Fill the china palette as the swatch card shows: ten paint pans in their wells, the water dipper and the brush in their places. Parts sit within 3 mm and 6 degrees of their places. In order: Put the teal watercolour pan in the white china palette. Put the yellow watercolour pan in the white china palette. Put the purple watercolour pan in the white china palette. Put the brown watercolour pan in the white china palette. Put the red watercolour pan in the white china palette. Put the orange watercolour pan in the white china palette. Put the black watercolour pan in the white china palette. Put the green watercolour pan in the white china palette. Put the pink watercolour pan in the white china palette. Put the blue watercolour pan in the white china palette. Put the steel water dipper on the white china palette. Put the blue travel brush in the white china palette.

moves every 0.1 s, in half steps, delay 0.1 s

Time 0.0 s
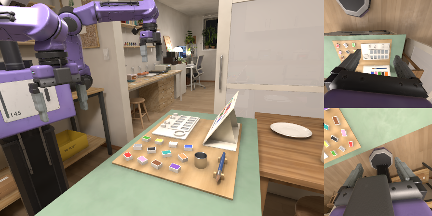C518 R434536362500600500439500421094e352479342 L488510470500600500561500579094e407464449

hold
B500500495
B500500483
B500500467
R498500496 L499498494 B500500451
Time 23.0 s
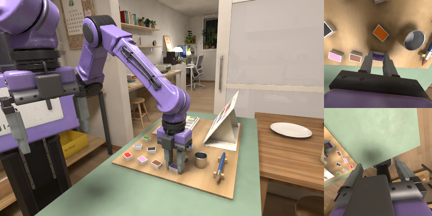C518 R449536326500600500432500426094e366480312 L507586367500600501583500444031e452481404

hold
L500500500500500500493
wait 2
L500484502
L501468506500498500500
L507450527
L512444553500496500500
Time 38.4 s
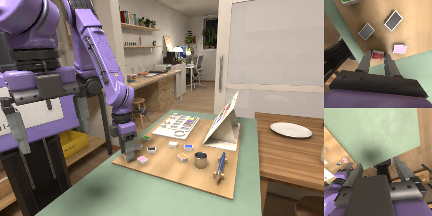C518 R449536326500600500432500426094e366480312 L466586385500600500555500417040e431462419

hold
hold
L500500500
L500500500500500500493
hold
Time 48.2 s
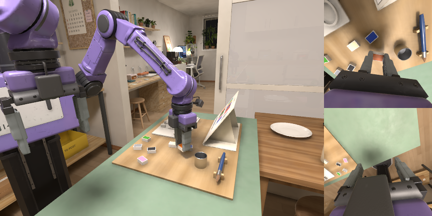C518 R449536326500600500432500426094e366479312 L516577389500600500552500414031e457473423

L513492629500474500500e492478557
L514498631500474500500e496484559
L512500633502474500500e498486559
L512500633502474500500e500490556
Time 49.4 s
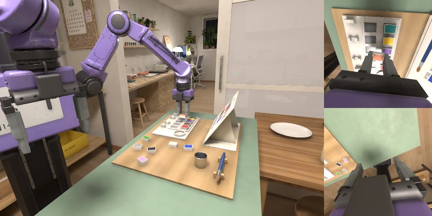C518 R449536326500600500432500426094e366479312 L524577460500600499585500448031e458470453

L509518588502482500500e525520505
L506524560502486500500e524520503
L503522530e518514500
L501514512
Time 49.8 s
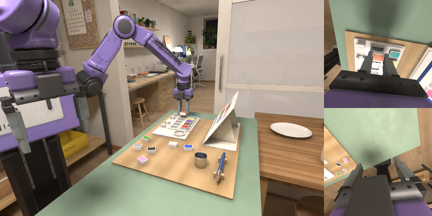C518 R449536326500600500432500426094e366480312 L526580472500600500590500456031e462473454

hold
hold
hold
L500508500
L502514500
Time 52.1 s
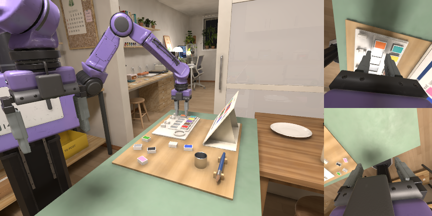C518 R449536326500600500432500426094e366479312 L520578462500600500593499463040e457468446

L446500389500478502500
L446500389500480502500
L446500389500480502500
L446500387498480500500
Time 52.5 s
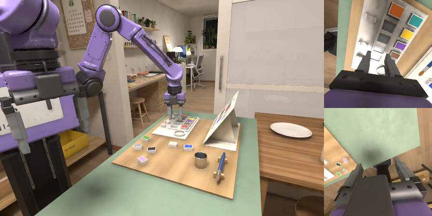C518 R449536326500600500432500426094e366479312 L511578442500600500597500476040e449465433

L444500387498478500500e449494433
L444500387498478500500
L446500387500478500500
L446500387498480502500
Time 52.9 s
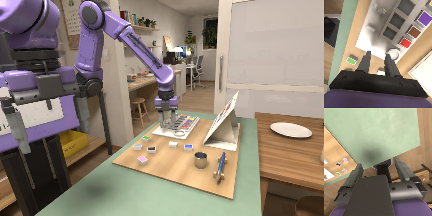C518 R449536326500600500432500426094e366479312 L501578422501600500599499489040e439464421

L448500389498480502500
L449504395498480502500
L454508404498482500500e467506469
L464514423498486500500e487504487
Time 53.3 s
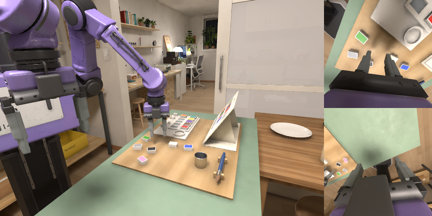C518 R449536326500600500432500426094e366479312 L491579403500600501600500502040e431465412

L476518446498490500500e506502499
L489516471e514502503
L497512488
hold
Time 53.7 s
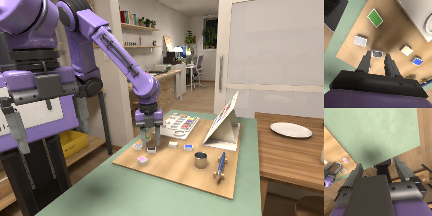C518 R449536326500600500432500426094e366479312 L487582394500600500600500508040e432466412

hold
hold
L500510500
L500518500
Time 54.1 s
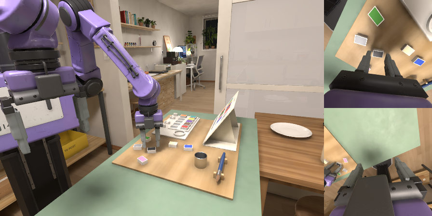C518 R449536326500600500432500426094e366479312 L487582394500600500600500508040e432466412

L498524500
L500520498
L500516500
L500510500
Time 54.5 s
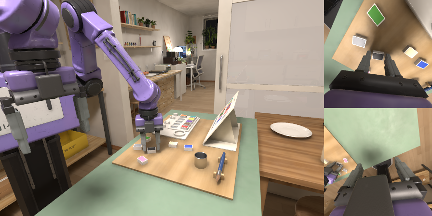C518 R449536326500600500432500426094e366479312 L487586394500600500600500508040e435467411

hold
hold
hold
L500500500500500500493
hold
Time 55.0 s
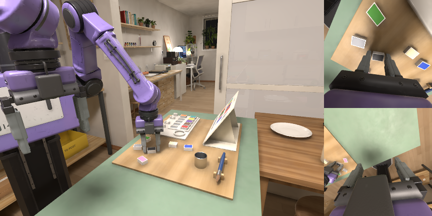C518 R449536326500600500432500426094e366479312 L487587394500600500600500508034e435467411

L500500500500500500493
hold
L500500500500500500493
hold
L500500500500500500493
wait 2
L500484500
L503466506500504500500
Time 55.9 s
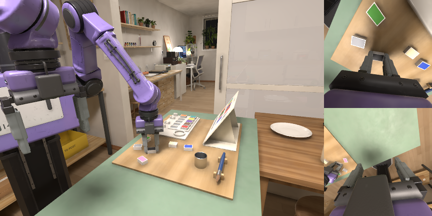C518 R449536326500600500432500426094e366479312 L487587394500600500600500508031e435467411

L513448527500510500500
L524446554500516500500
L539458584500518500500
L549476604500522500500e528486557
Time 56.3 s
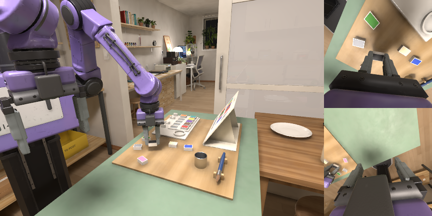C518 R449536326500600500432500426094e366479312 L490578400500600500600500501031e434463419

L554492615500522500500e540494558
L557498619502524500500e546498560
L557500619502524500500e549502563
L557500619502524500500e547506564
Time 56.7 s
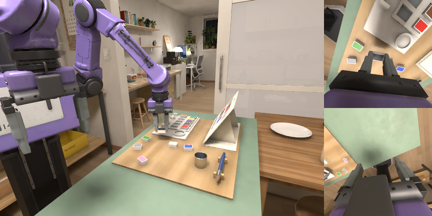C518 R449536326500600500432500426094e366479312 L499576420500600499599500487031e442462430

L557502621502524498500e545510566
L559500621502524498500e543512568
L559500621502524498500e541516570
L557500619502522500500e542520558
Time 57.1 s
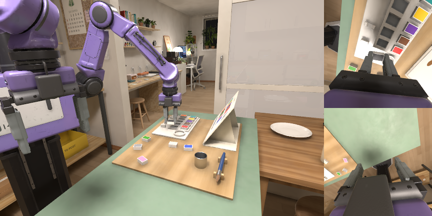C518 R449536326500600500432500426094e366479312 L510576440500600499596500472031e450464442

L554506613502522500500e543526546
L549510604502520500500e541528542
L538520578500516498500e536528538
L526524554500512498500e529524531
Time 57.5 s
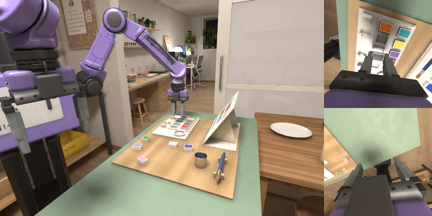C518 R449536326500600500432500426094e366480312 L519578460499600500592500460031e457469451

L513522527e520516518
L505514512
hold
hold
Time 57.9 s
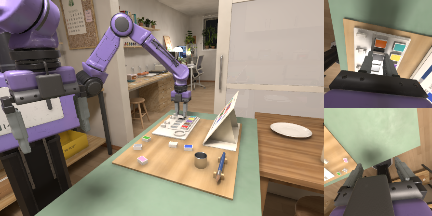C518 R449536326500600500432500426094e366479312 L522581465500600499590500456031e460471453

hold
hold
L502506498502502500500
L502512498
L502516498
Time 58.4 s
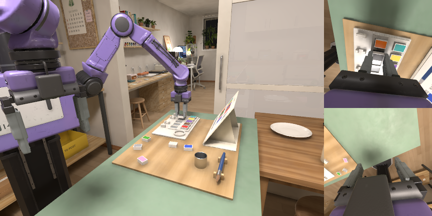C518 R449536326500600500432500426094e366479312 L522582465500600500590500456031e460471453

L500516500
L500512500
hold
L500504500
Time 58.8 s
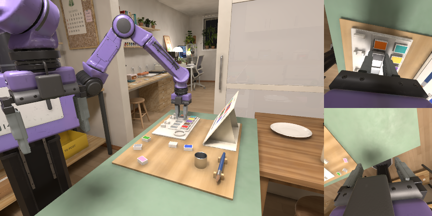C518 R449536326500600500432500426094e366479312 L522584465500600500590500456031e462472453

L500502498500500500510
L500502500500500500509
hold
L500500500
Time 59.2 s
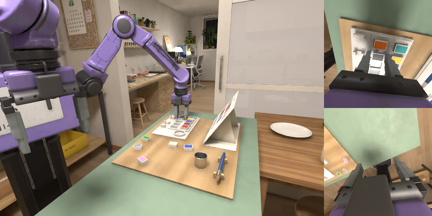C518 R449536326500600500432500426094e366479312 L522585465500600500590500456040e462473453

hold
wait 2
L498484498
L493472495
L477464474500502500500
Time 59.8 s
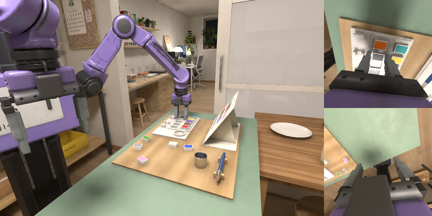C518 R449536326500600500432500426094e366479312 L522584464500600500590500456040e460471453

L457468452500504500500e460468462
L438476428500506500500e452464443
L427486415500506500500e447466437
L422496410500506502500e446470445
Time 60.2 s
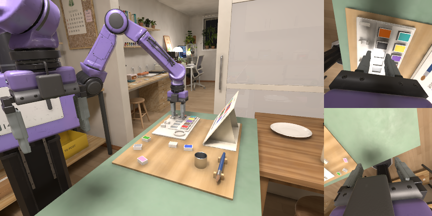C518 R449536326500600500432500426094e366479312 L514578456501600500589500453040e452465445

L420500408498508502500e445474453
L420500408498508502500
L420500408
L418500408500506500500
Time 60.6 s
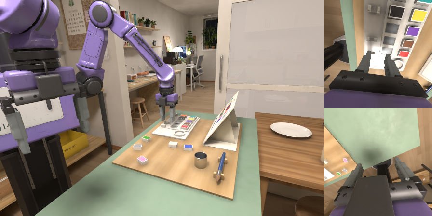C518 R449536326500600500432500426094e366479312 L500578440500600500586500450040e442461436

L420500408500506500500
L425504413498508500500
L432508423498506502500e457496470
L447514439498504502500
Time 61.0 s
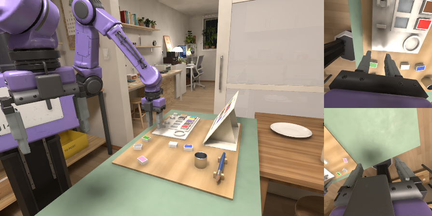C518 R449536326500600500432500426094e366479312 L486578424501600501584500446040e431459430

L465520457
L481518476498502500500
L493512489
hold
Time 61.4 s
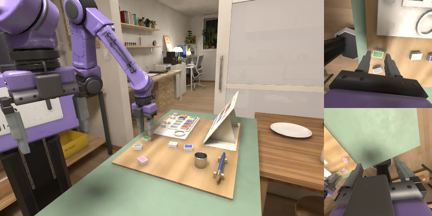C518 R449536326500600500432500426094e366479312 L480582417500600501584500445040e430459427

L500502500
hold
hold
L500510500
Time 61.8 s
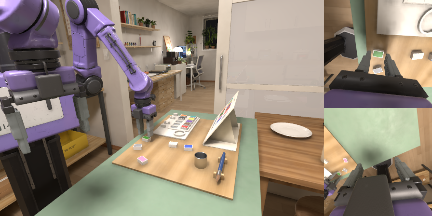C518 R449536326500600500432500426094e366479312 L480582417500600500583500445040e431459428

L500518500
L500524500
L500520500
L500516500
